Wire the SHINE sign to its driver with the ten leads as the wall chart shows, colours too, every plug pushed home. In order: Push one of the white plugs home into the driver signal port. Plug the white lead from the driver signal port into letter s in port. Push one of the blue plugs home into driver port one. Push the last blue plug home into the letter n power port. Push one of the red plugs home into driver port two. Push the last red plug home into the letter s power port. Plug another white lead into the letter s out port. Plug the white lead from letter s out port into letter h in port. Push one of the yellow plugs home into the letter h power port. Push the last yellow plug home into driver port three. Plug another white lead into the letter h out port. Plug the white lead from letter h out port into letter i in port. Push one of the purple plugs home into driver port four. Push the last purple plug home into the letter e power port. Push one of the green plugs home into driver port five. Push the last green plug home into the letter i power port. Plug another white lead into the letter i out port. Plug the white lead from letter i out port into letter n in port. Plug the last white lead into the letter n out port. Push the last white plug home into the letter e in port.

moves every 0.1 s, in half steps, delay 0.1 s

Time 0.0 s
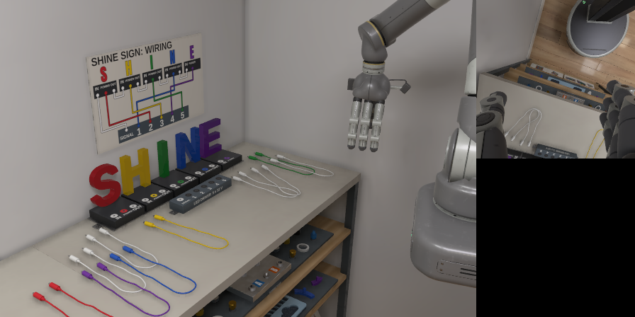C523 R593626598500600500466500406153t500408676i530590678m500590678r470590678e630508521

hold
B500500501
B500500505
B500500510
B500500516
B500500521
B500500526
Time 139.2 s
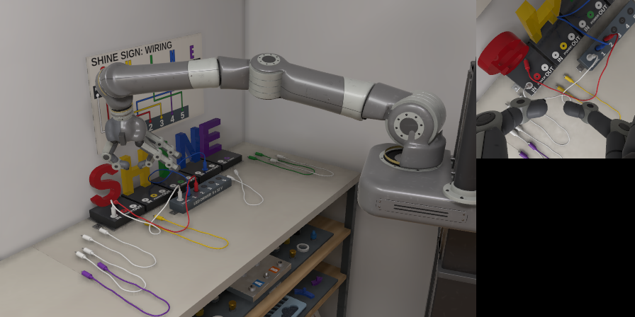C523 R423650590503595531598492516022t500476658i530625657m500522660r470625657e518583579

R436570498545452513500
R467602503532472517500
R488594508515486513500
R495570510
R494552517e501534504
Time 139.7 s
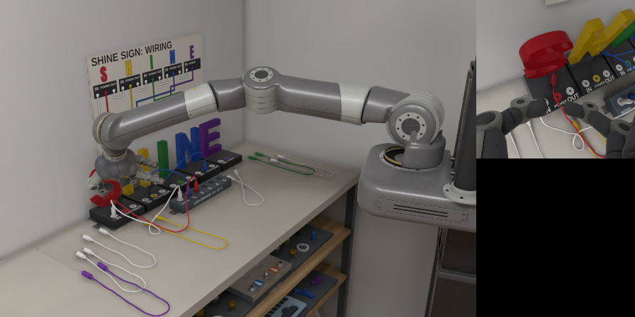C523 R411669592482582554590491543022t500476658i530625657m500522660r470625657e517592579

R492550524e499538499
R490544528
R493540525
R496538522
R496528517
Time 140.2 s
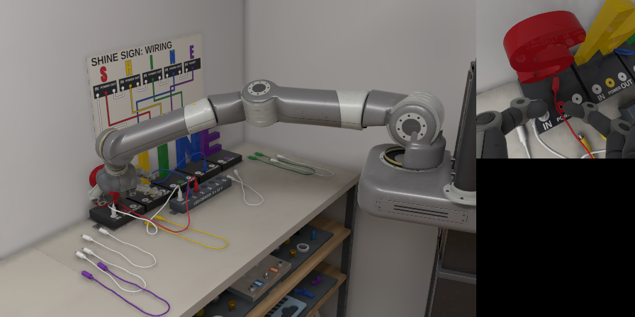C523 R409681597481582554590492544022t500477657i530625657m500522660r470625657e516600577

R499520514t500499502
R498516510
hold
R500502500
R501500499t500499501
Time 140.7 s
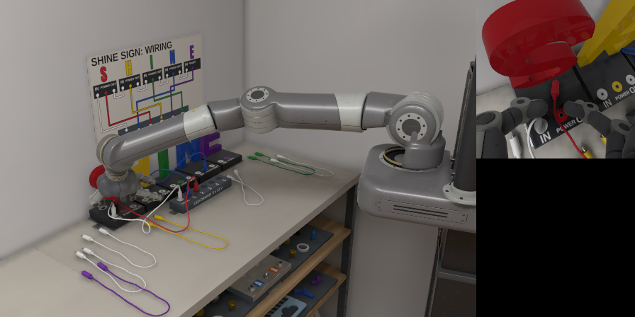C523 R408684600481582554590492544023t500476658i530625657m500522660r470625657e516602576

hold
Rt500500499
Rt500503499m500497500
Rt500506499m500495500
Rm500495500
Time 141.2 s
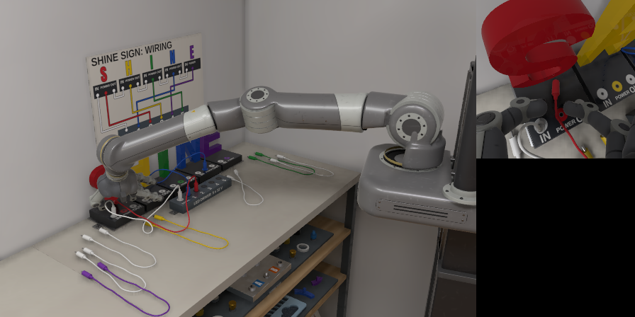C523 R408684600481582554590492544021t500477658i530625657m500520660r470625657e516602577

Rm500495500
Rt500503500m500495500
Rt500503500m500495500
Rt500504500m500495500
Rt500504500m500495500
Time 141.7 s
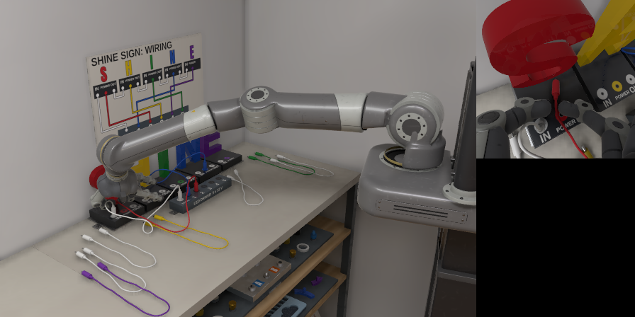C523 R408684600481582554590492544007t500482658i530625657m500513660r470625657e516602576

Rt500504500m500495500
Rt500505500m500495500
Rm500494499
Rt500505499m500494499
Rt500503498i500499501m500495497r500499501
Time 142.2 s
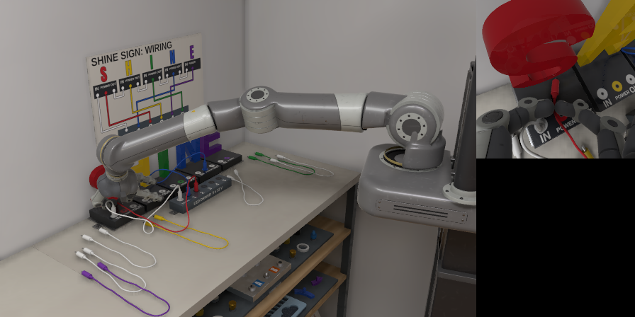C523 R408684600481582554590492544000t500486659i530625657m500508662r470625657e516602576

Rt500506496i500494505m500491494r500495504
Rt500509494i500493506m500486491r500493506
Ri500493506r500493506
Ri500492506r500492506
Ri500492506r500492506
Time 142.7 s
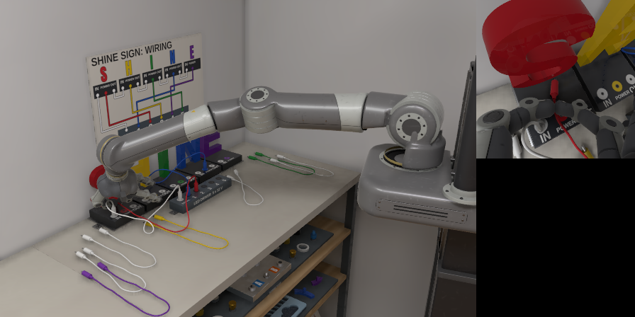C523 R408684600481582554590492544000t500487658i530618663m500507661r470618663e516602576

Ri500492506r500492506
Ri500492505r500492505
R500490497i500492505r500492505
R503480494i500493504r500494504
R505472493i500493504r500493504
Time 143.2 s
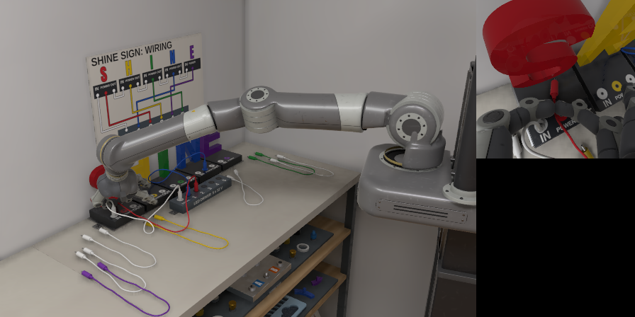C523 R408683599481582554590492544000t500488658i530606671m500507661r470606671e516601577

R503472492i500494503r500495502
R510472488i500495502r500498501
R521472481i500496502r500498501
R534468472i500496502r500496502e517462533
R546462461503500500500r500497501e521458538
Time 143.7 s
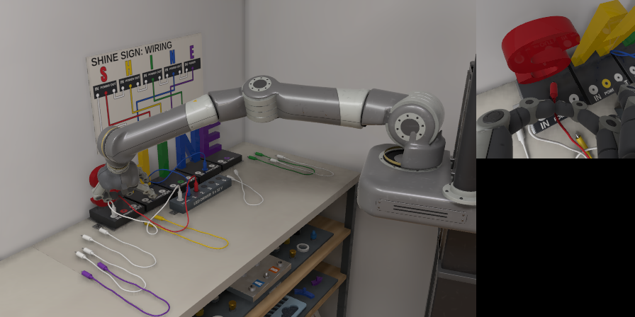C523 R412675595481582554590492544000t500488658i530598675m500507661r470600674e519593583

R553466454i500497501r500498501
R557476450504502499500r500498501
R556484449504502499500r500497501
R556490446506502500500r500498500
R556496446507502499500r500498500e503472494
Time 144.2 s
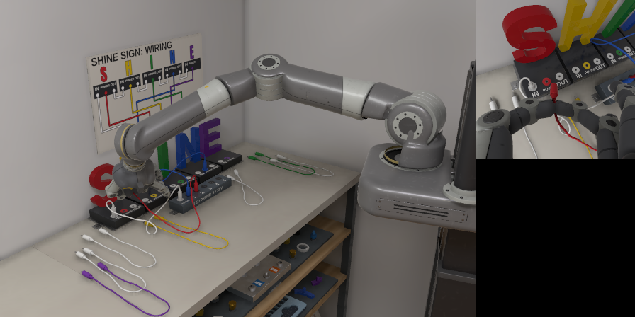C523 R426668582479579557590492543000t500488658i530594677m500507661r470595676e523580588

R556502446507502499500e499480490
R537504463
R513502485
hold
hold
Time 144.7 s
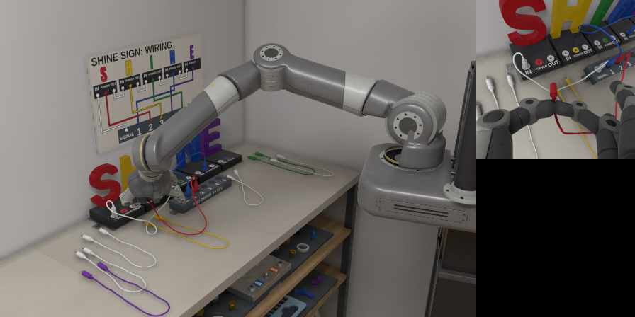C523 R436668573480577561590491542000t500488658i530594676m500507661r470594676e523577587

hold
R524506476503502500500
R546514453506502500500
R554520443508500500500e489492473
R552526447508502500500
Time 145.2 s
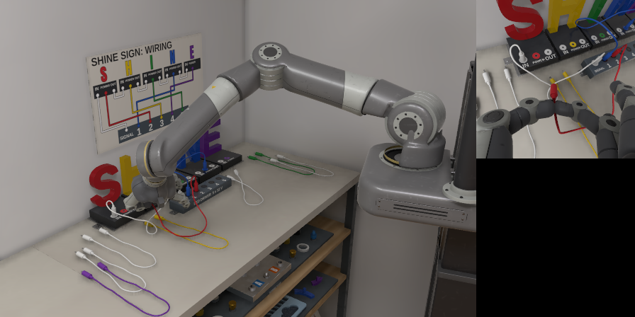C523 R443670567480575563590490541000t500488658i530594676m500507661r470594676e521574583

R549536450507502502500
R545542451507502502500
R539552456506502500500e479524462
R533558465506500500500e480538469
R521550481
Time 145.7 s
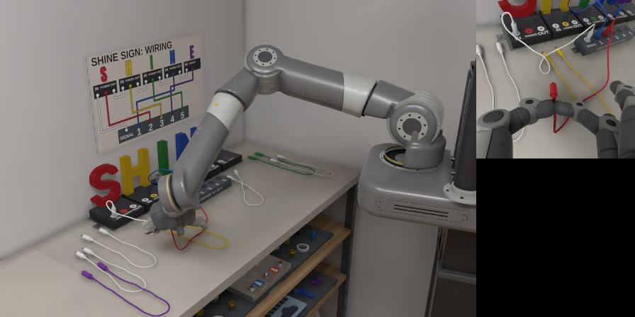C523 R455681554480570568591488540000t500488658i530594676m500507661r470594676e516579573

R512538489
R518528487
R529522476
R534518475e495504486
R532516476e495510488
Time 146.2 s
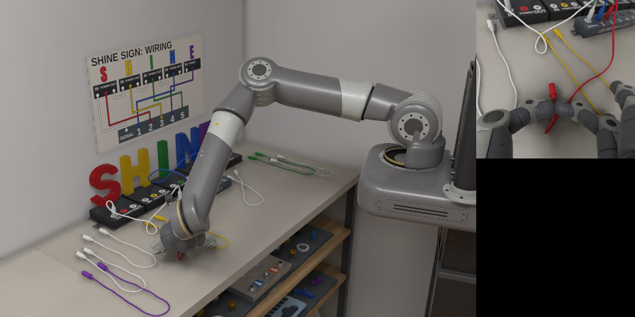C523 R461690549479570569591488540000t500488658i530594676m500507661r470594676e515582569

R528516480
R524516481
R516514488
Rr500497502
hold
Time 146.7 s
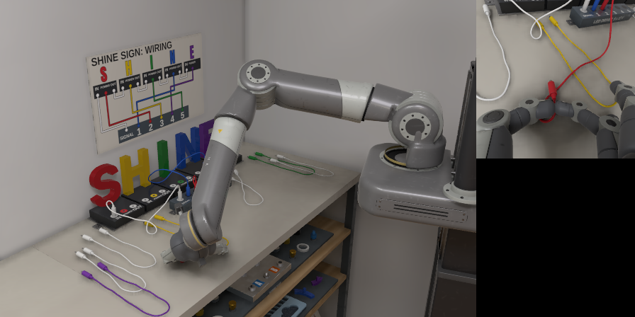C523 R467693545480569569590485541000t500488658i530594676m500507661r470598674e514583566

hold
hold
R500500500500500500500
hold
hold
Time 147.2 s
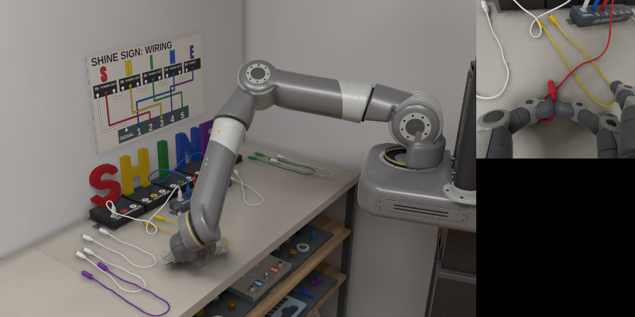C523 R467693544482570570590483541000t500488658i530594676m500507661r470597675e514583566

hold
hold
hold
R500500500500500500500
hold
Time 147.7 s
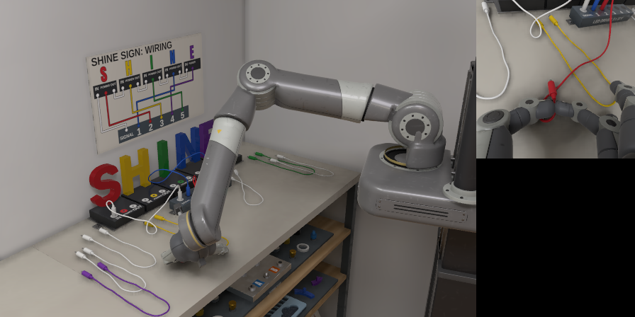C523 R467692544482569570590483541000t500488658i530594676m500507661r470596675e514583566

hold
hold
hold
Rt500503498i500505498m500493495r500503499
Rt500489503i500516491m500510502r500514492
Rt500475505i500522487m500527505r500524485
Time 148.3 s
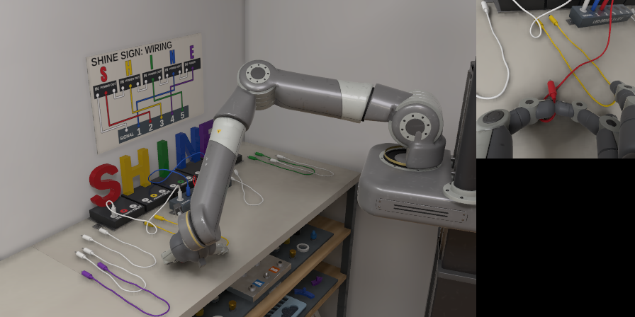C523 R467692544481569569590483541000t500487658i530597676m500507661r470598675e514583566

Rt500473505i500521487m500531505r500523485
Rt500479504i500517487r500515489
Rt500489502i500510492m500511501r500507494
hold
Rt500499500r500503497
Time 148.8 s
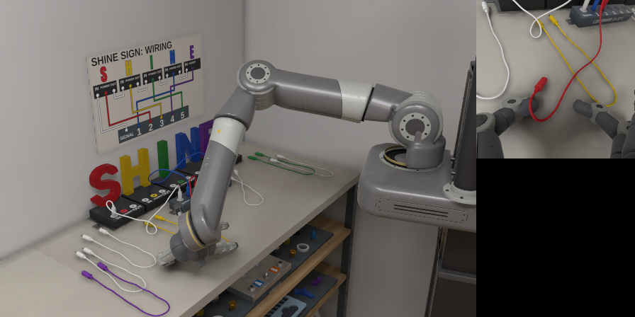C523 R467693544481569569590484541055t500460663i530624658m500538666r470622659e514583566

Rt500499500
Rr500503497
Rr500504496
Rr500504496
hold
Rr500504496
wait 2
R500498500500502503500
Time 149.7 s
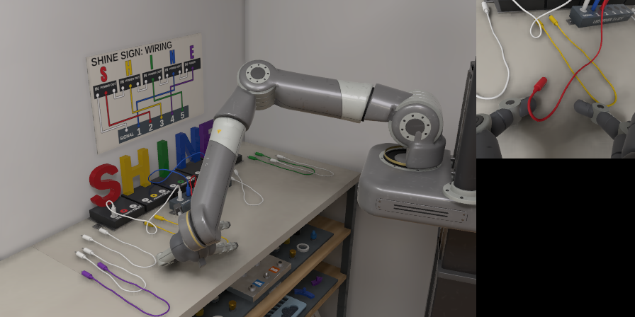C523 R467693544481569569590484541056t500459664i530625657m500538666r470622659e514583566

R503496500497502506500
R503486500497502506500
R501476501
R500466500
R500458500e508472509
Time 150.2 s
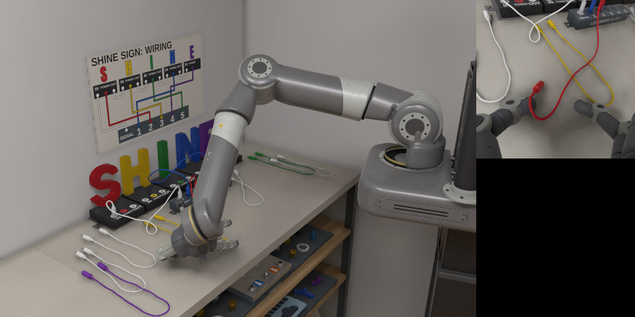C523 R467688544480570569591488540056t500459664i530625657m500538666r470622659e515577566

R500448500e511468512
R501440501e514456506
R500434500500500500500e517448504
R500432500e518450505
R500440500e517456504
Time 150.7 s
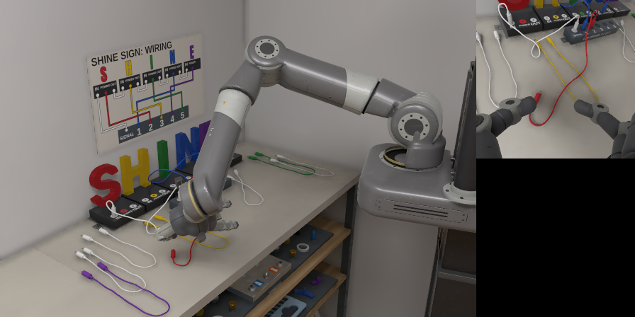C523 R467671544479570568591488540056t500459664i530625657m500538666r470622659e519566569

R499450501e513466499
R499468501e508478500
R500488500e503492500
hold
hold
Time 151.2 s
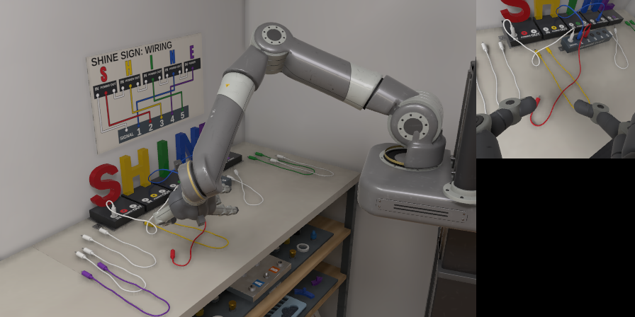C523 R467664544480570568591488540056t500459664i530625657m500538666r470622659e521560569

R482498486508514500500t500504496m500494494r500503497
R464500473514530501500t500512494m500488494
R458518465516532499500
R461538476514528498500t500509497m500491499e466570412
R467546484514528498500e473582419
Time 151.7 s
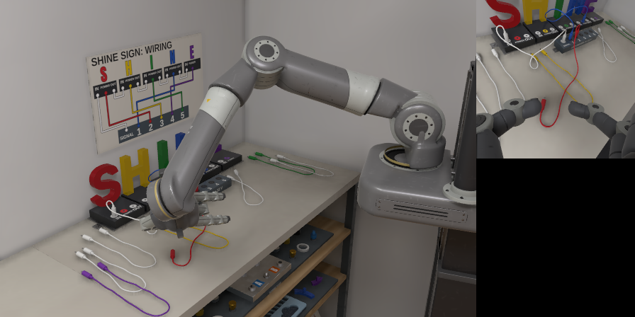C523 R459667539497562578597484517034t500470658i530625657m500527660r470621660e514570549

R468548483513526499500t500503500m500495500
R474550486510518499500t500505501
R485550498506510500500t500505499i500499501m500496498r500503497
R493534507t500501500i500499500m500499500r500504497
Rt500501499m500495498r500503497
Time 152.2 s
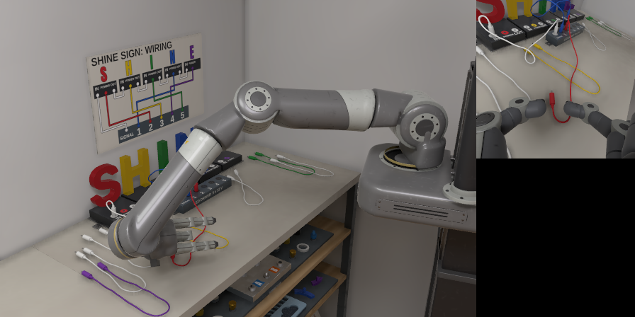C523 R454680537511556582598481500023t500475657i530624658m500521659r470621660e511589534

Rt500506497i500496503m500488495r500500499
R501500499t500501500i500501499m500499500r500502498
R500502503t500500501i500502499m500505502
R503518521
R509540540e497518535
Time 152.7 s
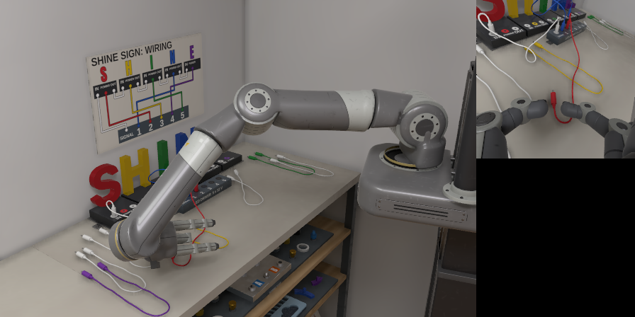C523 R454680538510556582598482500019t500477657i530625657m500519659r470625657e510588534

R512550546e495526537
R508548536e499526528
R505540520
R502532509
R500522506
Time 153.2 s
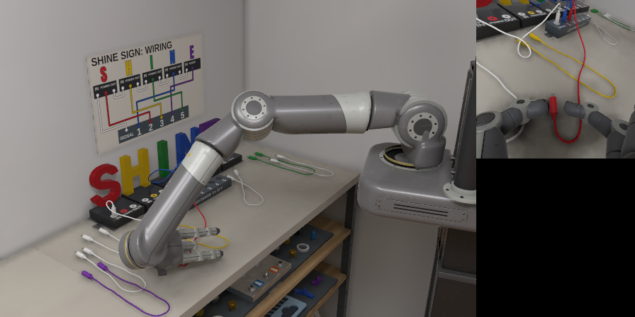C523 R456693547510556582598482500023t500476658i530625657m500522660r470625657e510596541

R500512503497500500500
R501508501
hold
hold
Rt500502501m500498500
Rt500505501m500495500
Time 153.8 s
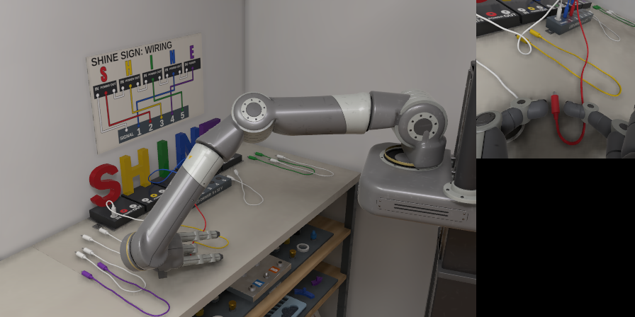C523 R456694547509557582599483501022t500477657i530625657m500522660r470625657e510596542

hold
Rm500495500
Rt500499500m500495500
Rm500495500
Rm500495500
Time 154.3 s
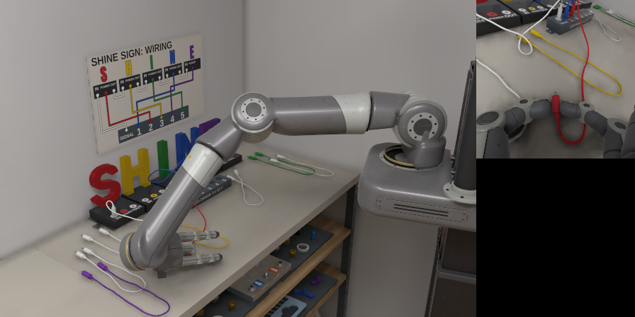C523 R455694547509557582599483501012t500480658i530625657m500515660r470625657e510596542

R504506502m500495500
Rm500495500
Rm500495500
Rm500495500
Rm500495500
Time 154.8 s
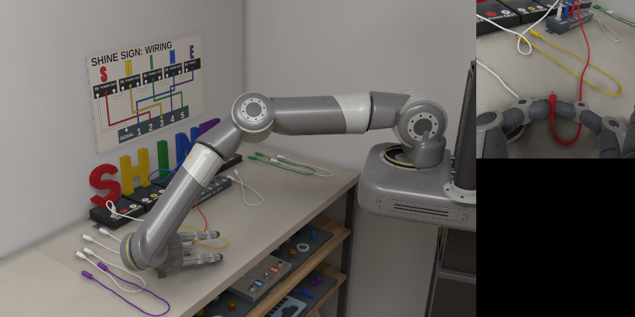C523 R456694547509557582599483501006t500479658i530625657m500508660r470625657e510596542

Rt500504499m500496498r500499501
Rt500515493i500497503m500482487r500495505
Rt500523487i500493506m500470475r500493506
Rt500527483i500491508m500464468r500493506
Ri500492506m500464467r500492506
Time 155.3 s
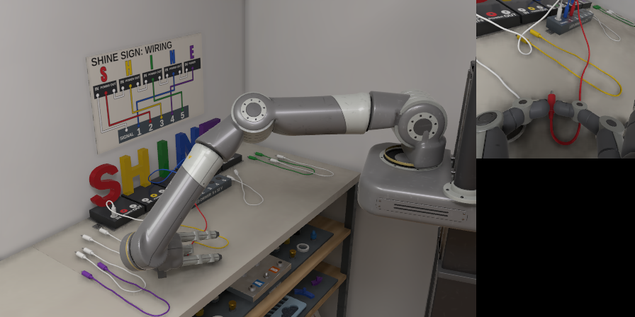C523 R455694547509557582599483501005t500479658i530621661m500507661r470620661e510596542

Rt500527482i500492506m500463467r500492506
Rt500527481i500493505r500492506
Rt500528481i500497502m500462466r500492505
Rr500492505
Ri500509494r500505496
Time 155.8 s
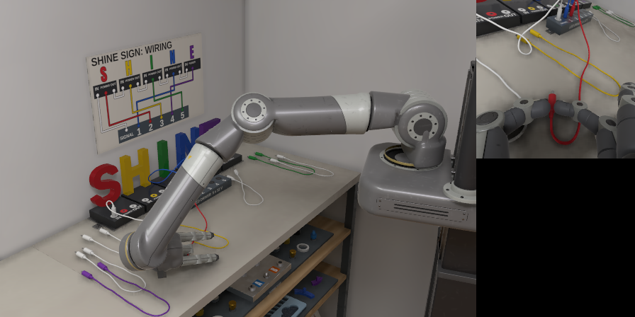C523 R455694547510557582598482500004t500480659i530606671m500508662r470612667e510596542

Ri500509494r500515488
Ri500509493m500461465r500519484
Ri500510492
Ri500512490r500504496
Ri500511490r500498502
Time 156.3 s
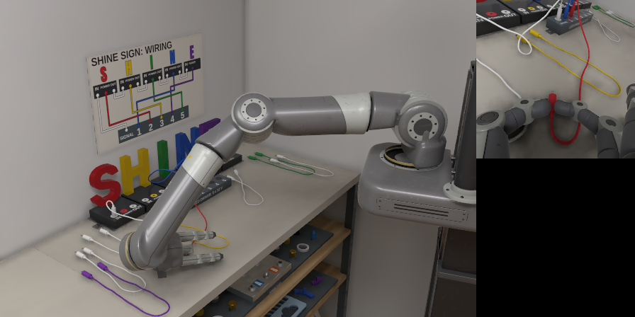C523 R455694547510557582598483500004t500481659i530617663m500508662r470629653e510596542

Rr500496504
hold
hold
hold
R503478503
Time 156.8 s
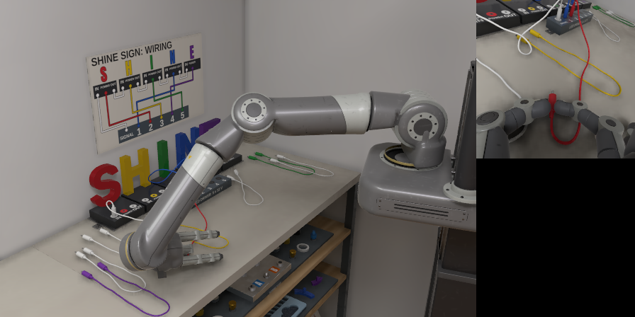C523 R455694547510557582598483500004t500481659i530626655m500508662r470625656e510596542

R500446506500502497500
R489408515497510500500e505440520
R481388523489518502500e508432536
R467384538478532506500e511436542
R459388551471544510500e514446542
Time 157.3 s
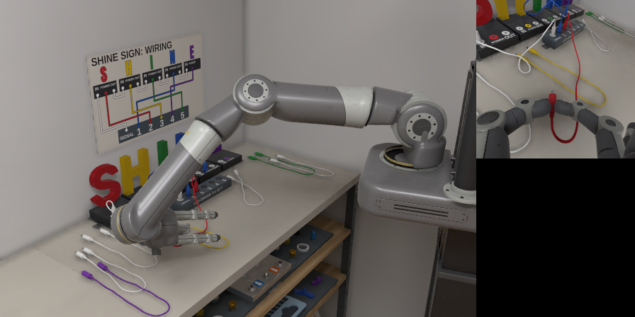C523 R453674551517562577598483492004t500481660i530626655m500508663r470625656e511580549

R450398561462550521500e514454557
R444410572455554530500
R442426582450556540500
R442444585448554547500
R445464580450550551500
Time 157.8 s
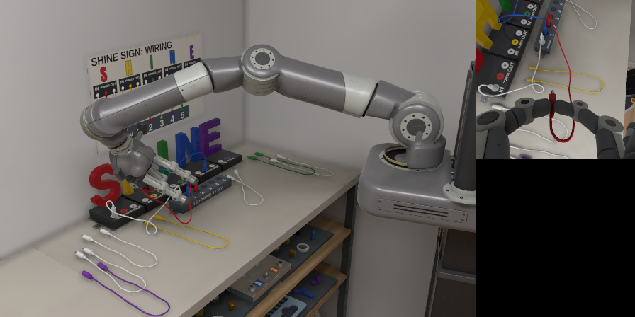C523 R438650568524591533586496449004t500481660i530626655m500508663r470625656e518569571

R448478577451546556500
R453496570454540556500e580482635
R457508566458536555500e585500628
R459524562462536553500e584524621
R458544560462534553500e582566620
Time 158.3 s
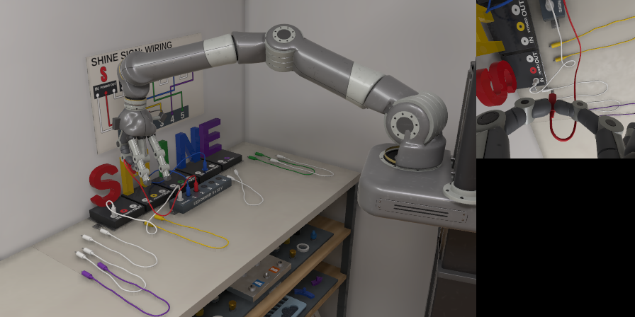C523 R424648587480597490558504419004t500481660i530626655m500508663r470625656e538567604

R458560558464532552500e577600608
R464584549474522537500e545604567
R472600534488510519500e509592524
R482594516497504508500e494570505
R493572504e494546500
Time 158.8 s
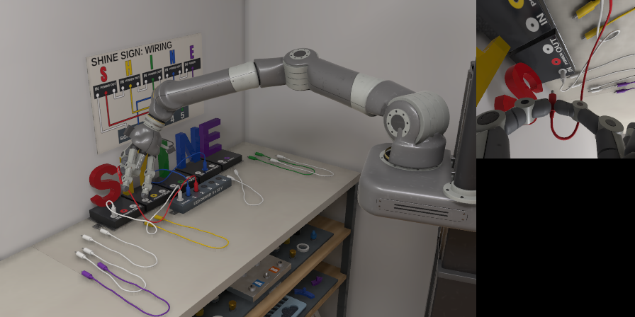C523 R414668600448582477539499408004t500481660i530626655m500508663r470625656e546591618

R503552494e497530500
R508540485
R508526482
R506514486
hold
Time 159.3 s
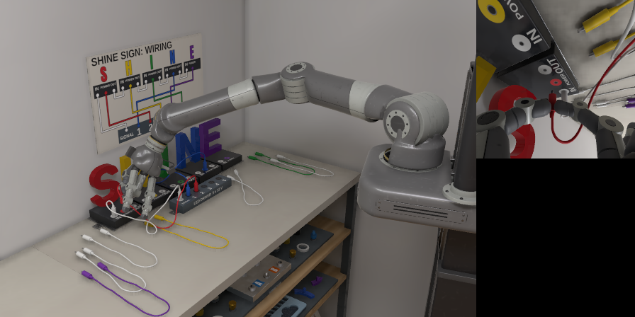C523 R414679598447582477539500408004t500481660i530626655m500508663r470625656e546595618

R501502499
hold
hold
R500504500
R501510501
R501512501497500500500
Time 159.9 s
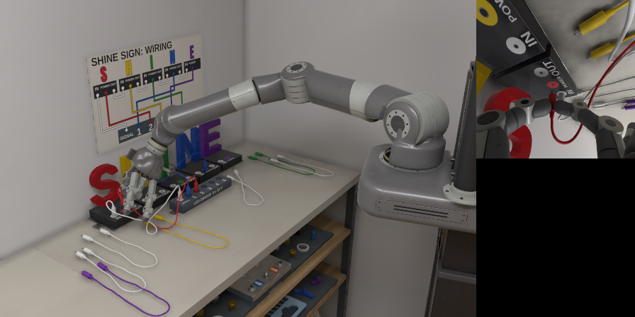C523 R415680597447582477539500408004t500481660i530626655m500508663r470625656e546596618

R500510500
R500510500
R500512500
R500512500
R501512499
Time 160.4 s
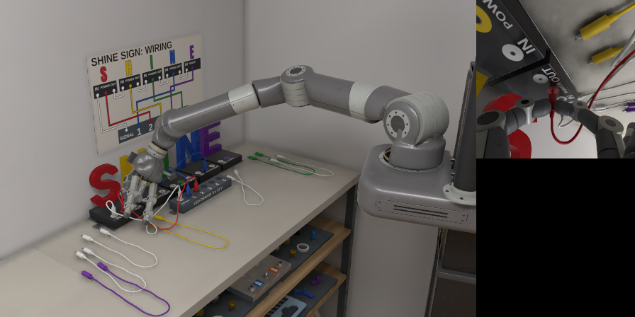C523 R415683597447582476539499408004t500481660i530626655m500508663r470625656e546598618

hold
hold
hold
R500506500
R500504500
hold
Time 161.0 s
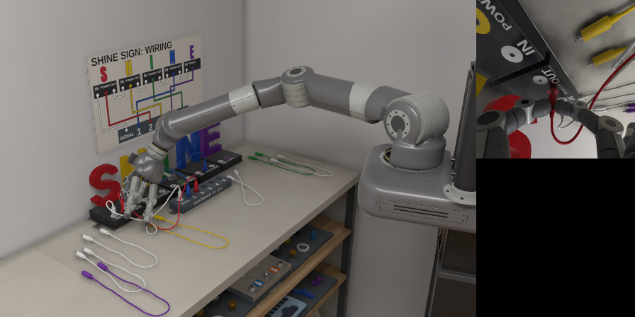C523 R415683597447581476539499408004t500481660i530626655m500508663r470625656e546598618

hold
Rt500515491m500477484
Rt500501500m500499500
Rt500498500m500501500
Rt500497500m500503500
Rt500496500m500504500
Rt500493499i500500501m500512499
